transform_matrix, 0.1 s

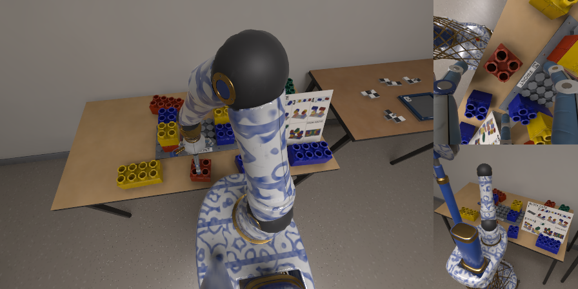R 343 181 202, 1 0 -100, 100 1 1, 142, tips 0 -79 147, 68 40 147, -69 40 146. Base. Head -8 60. Camera 4 140 859, 50 -7 -86, -14 -99 0
matrix: -0.010 1.000 0.008 0.343 1.000 0.010 -0.001 0.181 -0.001 0.008 -1.000 0.202; gripper: 0.142; thumb: 0.000 -0.079 0.147; index: 0.068 0.040 0.147; middle: -0.069 0.040 0.146
base: 0.000 0.000 0.000
head: -0.141 1.045

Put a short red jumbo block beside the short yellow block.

matrix: -0.010 1.000 0.007 0.344 1.000 0.010 -0.002 0.182 -0.002 0.007 -1.000 0.201; index: 0.069 0.040 0.147; middle: -0.069 0.040 0.147
base: -0.012 -0.009 0.000
